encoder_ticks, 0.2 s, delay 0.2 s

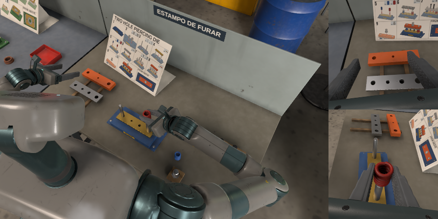R joints 40 40 -65 136 -140 53 18, 467 22 184, 34 76 -56, 92 -40 1, 35. L joints -21 66 13 125 -136 43 27, 567 477 206, 81 -12 -57, -15 -99 0, 100. Torso joints 851. Base. Camera -22 -252 1051, 52 20 -83, 34 -94 -1
2500,2508,1310,3591,451,2650,2254,35,1815,2800,2191,3470,503,2541,2356,100,851,0,0,2048

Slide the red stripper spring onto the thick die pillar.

2494,2509,1305,3585,451,2639,2242,23,1814,2800,2191,3469,503,2540,2356,100,851,0,0,2048
